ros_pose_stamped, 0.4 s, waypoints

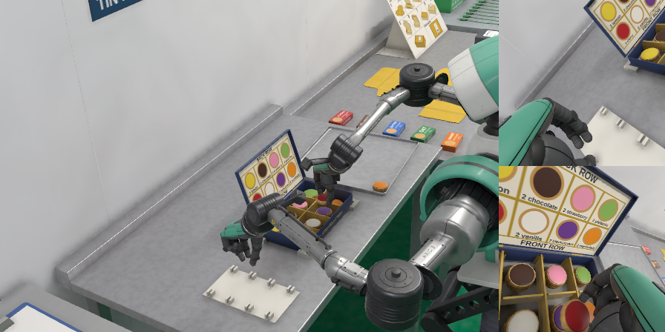R 479 -11 83, 0 0 -100, 78 -63 0, 25, tips 15 19 124, 16 74 125, 6 44 67, -9 41 60, -21 40 54. L 486 360 130, 0 -1 -100, -93 36 0, 14, tips 15 -32 124, 23 -62 126, 7 -61 125, -10 -40 66, -21 -39 59. Base. Camera -230 1365 1089, 49 -71 -50, -84 -53 -7
right_pose: {position: {x: 0.4792, y: -0.0110, z: 0.0826}, orientation: {x: 0.902, y: 0.432, z: -0.001, w: 0.001}}
right_gripper: {position: 0.0251}
right_thumb: {thumb_x: 0.0153, thumb_y: 0.0189, thumb_z: 0.1239}
right_index: {index_x: 0.0156, index_y: 0.0743, index_z: 0.1252}
right_middle: {middle_x: 0.0063, middle_y: 0.0437, middle_z: 0.0671}
right_ring: {ring_x: -0.0095, ring_y: 0.0410, ring_z: 0.0596}
right_little: {little_x: -0.0211, little_y: 0.0404, little_z: 0.0542}
left_pose: {position: {x: 0.4858, y: 0.3595, z: 0.1300}, orientation: {x: 0.567, y: -0.824, z: 0.003, w: 0.001}}
left_gripper: {position: 0.0143}
left_thumb: {thumb_x: 0.0151, thumb_y: -0.0323, thumb_z: 0.1244}
left_index: {index_x: 0.0233, index_y: -0.0618, index_z: 0.1257}
left_middle: {middle_x: 0.0066, middle_y: -0.0614, middle_z: 0.1254}
left_ring: {ring_x: -0.0097, ring_y: -0.0404, ring_z: 0.0657}
left_little: {little_x: -0.0211, little_y: -0.0395, little_z: 0.0594}
base: {forward: 0.0000, left: 0.0000, turn_left: 0.000}

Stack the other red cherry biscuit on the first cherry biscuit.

right_pose: {position: {x: 0.4861, y: 0.0850, z: 0.0702}, orientation: {x: 0.906, y: 0.424, z: 0.001, w: -0.001}}
right_gripper: {position: 0.0106}
right_thumb: {thumb_x: 0.0154, thumb_y: 0.0240, thumb_z: 0.1233}
right_index: {index_x: 0.0160, index_y: 0.0694, index_z: 0.1245}
right_middle: {middle_x: 0.0063, middle_y: 0.0437, middle_z: 0.0670}
right_ring: {ring_x: -0.0095, ring_y: 0.0411, ring_z: 0.0592}
right_little: {little_x: -0.0208, little_y: 0.0404, little_z: 0.0542}
left_pose: {position: {x: 0.4857, y: 0.3593, z: 0.1301}, orientation: {x: 0.567, y: -0.824, z: 0.004, w: 0.001}}
left_gripper: {position: 0.0141}
left_thumb: {thumb_x: 0.0152, thumb_y: -0.0324, thumb_z: 0.1244}
left_index: {index_x: 0.0233, index_y: -0.0614, index_z: 0.1258}
left_middle: {middle_x: 0.0066, middle_y: -0.0615, middle_z: 0.1254}
left_ring: {ring_x: -0.0097, ring_y: -0.0404, ring_z: 0.0656}
left_little: {little_x: -0.0209, little_y: -0.0395, little_z: 0.0594}
base: {forward: 0.0000, left: -0.0001, turn_left: 0.000}
